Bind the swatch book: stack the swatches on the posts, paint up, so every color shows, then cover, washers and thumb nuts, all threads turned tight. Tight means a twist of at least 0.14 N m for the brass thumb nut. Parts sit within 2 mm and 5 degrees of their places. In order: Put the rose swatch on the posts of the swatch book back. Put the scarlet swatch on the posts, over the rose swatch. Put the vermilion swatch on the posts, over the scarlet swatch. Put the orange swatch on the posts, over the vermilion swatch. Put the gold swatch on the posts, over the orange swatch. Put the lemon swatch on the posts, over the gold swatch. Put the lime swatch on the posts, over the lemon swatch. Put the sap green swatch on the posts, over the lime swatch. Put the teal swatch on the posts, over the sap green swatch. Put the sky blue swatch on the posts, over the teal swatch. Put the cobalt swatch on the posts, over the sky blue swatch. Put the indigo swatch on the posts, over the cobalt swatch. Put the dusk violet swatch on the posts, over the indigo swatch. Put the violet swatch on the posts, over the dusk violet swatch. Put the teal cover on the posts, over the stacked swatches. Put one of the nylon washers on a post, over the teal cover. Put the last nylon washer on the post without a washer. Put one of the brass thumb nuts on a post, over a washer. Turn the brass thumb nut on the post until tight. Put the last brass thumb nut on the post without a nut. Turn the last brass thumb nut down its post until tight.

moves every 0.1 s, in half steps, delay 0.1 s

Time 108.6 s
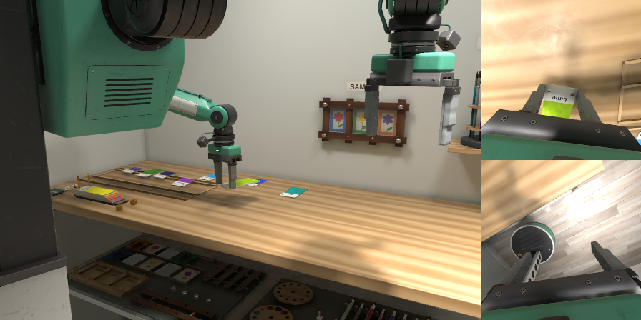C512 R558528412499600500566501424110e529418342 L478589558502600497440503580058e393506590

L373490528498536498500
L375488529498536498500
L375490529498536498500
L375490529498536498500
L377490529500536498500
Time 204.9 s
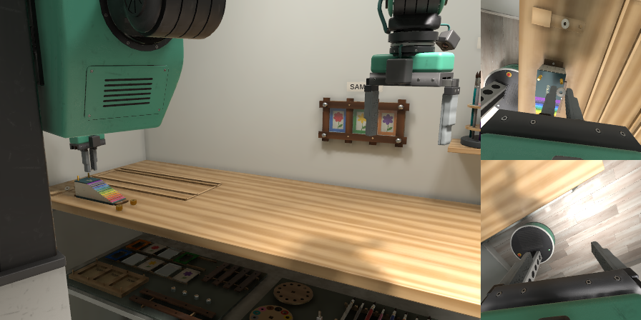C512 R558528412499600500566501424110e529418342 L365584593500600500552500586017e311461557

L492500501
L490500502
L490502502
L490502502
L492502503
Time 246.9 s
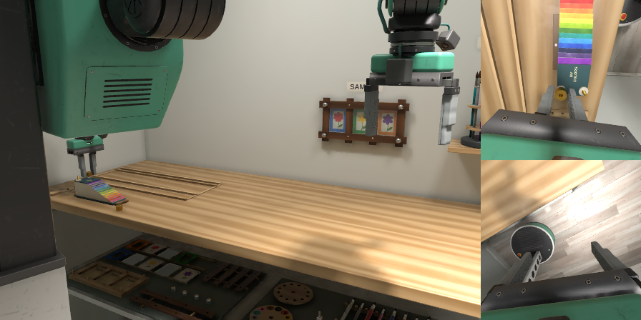C512 R558528412499600500566501424110e529418342 L362588594500600500444500417020e312463559

hold
L500498498500508500491
L500498498500550500500e498504498
L500498498502596500500
L500498498502616500500
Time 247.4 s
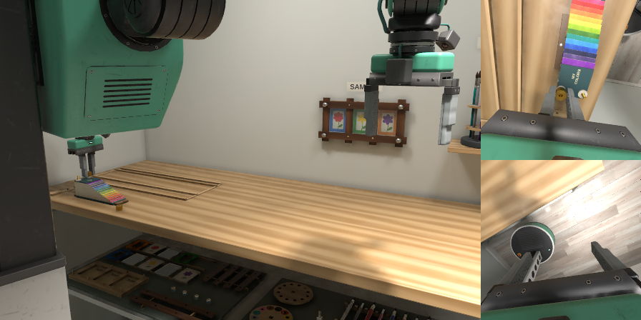C512 R558528412499600500566501424110e529418342 L362588594500600500440500420020e312464559

L500498498500618502500
L500498498500618502500e500502500
L500498498500620502500
L498498498500620502500
L500498498500618502500
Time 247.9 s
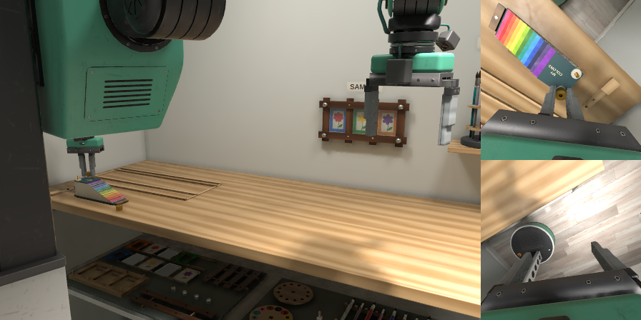C512 R558528412499600500566501424110e529418342 L362588594500600500402500517019e312463559

L500498498502620502500
L500498498502620502500
L500498498502618502500e500504500
L500498498502618502500
L500498498502620502500
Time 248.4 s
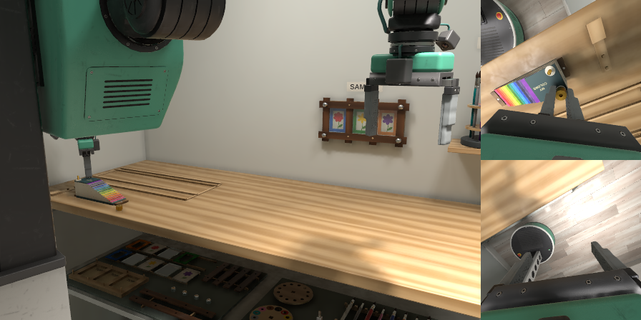C512 R558528412499600500566501424110e529418342 L362588594500600500473500596019e313462560

L500500498502620502500
L500500498500618502500
L500498498500618502500
L500498498502620502500e500502500
L500500498502620502500
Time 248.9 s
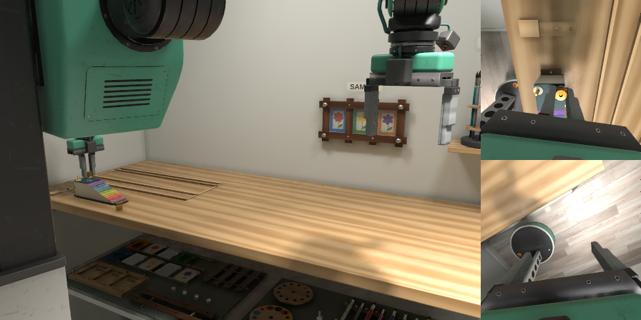C512 R558528412499600500566501424110e529418342 L362589594500600500575500566019e314461561

L498500498500618502500
L498500498500618502500
L498500498500620502500e498500498
L500498498500612502500
L498498498500570502500
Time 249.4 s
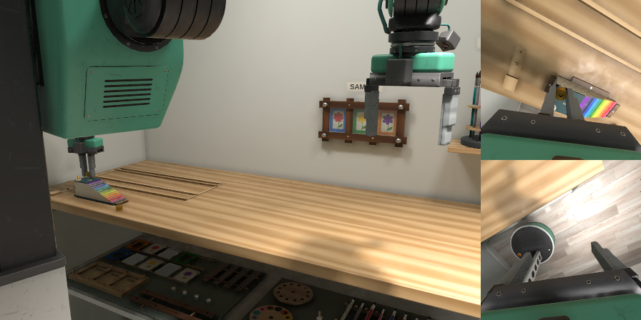C512 R558528412499600500566501424110e529418342 L362589594500600500592500461019e314461561

L498498498500524500500
hold
hold
L500498498500500500510
L500498498500500500509
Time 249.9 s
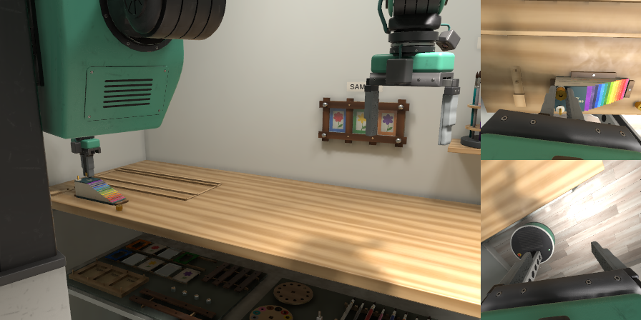C512 R558528412499600500566501424110e529418342 L362589594500600500576500435019e314461561

hold
hold
L500500498500492500500
L500500498500450500500
L498498498500406500500
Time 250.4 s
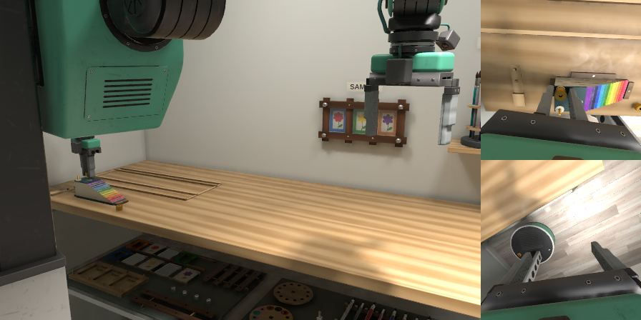C512 R558528412499600500566501424110e529418342 L362589594500600500580500440028e314461561

L498498498500386498500
L500498498500382498500
L500498498500380500500e495506497
L500498498500380500500
L500498498502380498500
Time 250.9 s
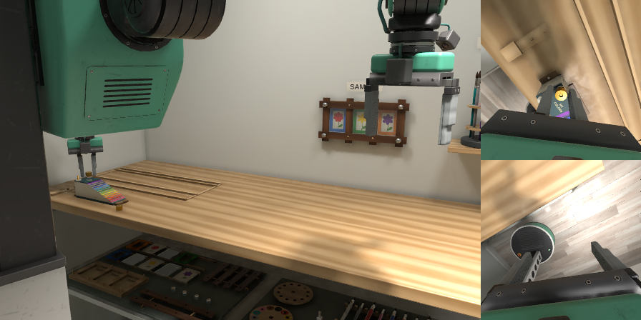C512 R558528412499600500566501424110e529418342 L362589594500600500591500542028e314461561

L498498498500382498500
L500498498500380498500
L500498498500380498500e495510495
L500498498500382498500
L500498498500382498500
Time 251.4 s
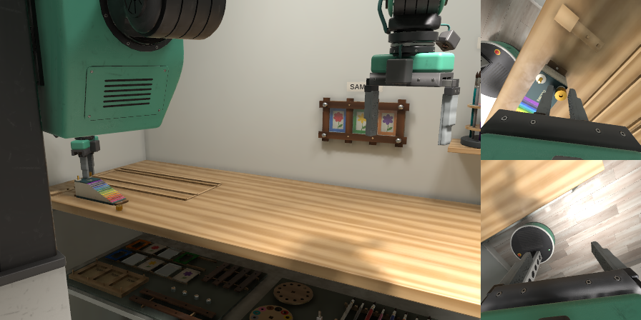C512 R558528412499600500566501424110e529418342 L362589594500600500501500600028e313462560

L500498498500382498500
L500498498500380498500
L500498498498380498500
L500500498498382498500e495508497
L500500498500382500500
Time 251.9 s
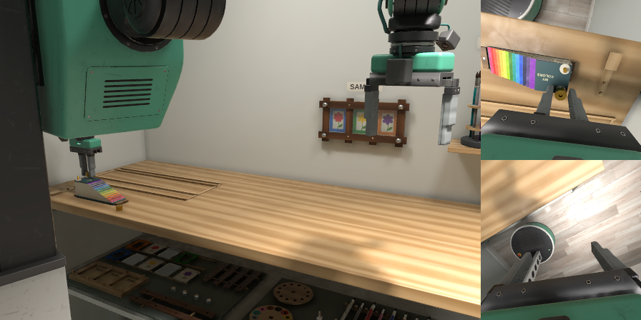C512 R558528412499600500566501424110e529418342 L362589594500600500410500544028e313462560

L498498498500382500500
L498498498500380498500
L500498498500380498500
L500498498500380498500e495508495
L500498498500388498485
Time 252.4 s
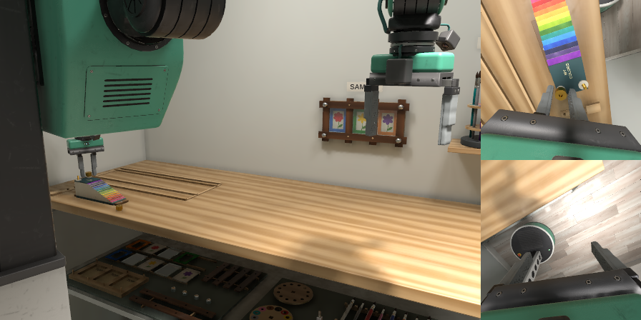C512 R558528412499600500566501424110e529418342 L362589594500600500421500438028e312463559

L500498498500432500500
L500498498500476500500
L500498498
L500498498502508500500
L500498498502550500491
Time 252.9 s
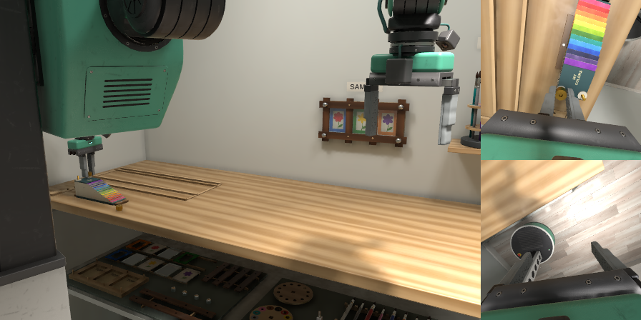C512 R558528412499600500566501424110e529418342 L362589594500600500453500412020e312464558

L500498498500596502500
L500500498500616502500
L500500498500618502500
L500500498500618502500e498502498
L500500498500620502500
